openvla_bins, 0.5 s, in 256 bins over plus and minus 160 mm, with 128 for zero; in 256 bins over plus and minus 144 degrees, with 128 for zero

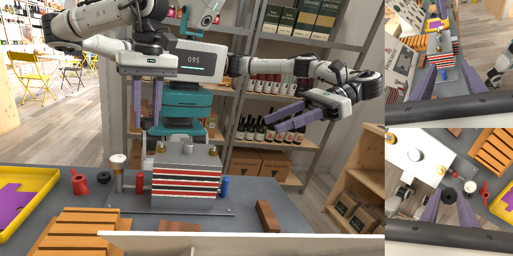R -118 -16 490, -13 91 40, -87 9 -48, 34. L 227 -12 535, -92 39 8, -9 -40 91, 56. Base. Camera 1265, 12 -91 -39

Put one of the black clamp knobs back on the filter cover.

160 146 116 129 122 126 0 128 128 128 128 128 128 111 128 128 128
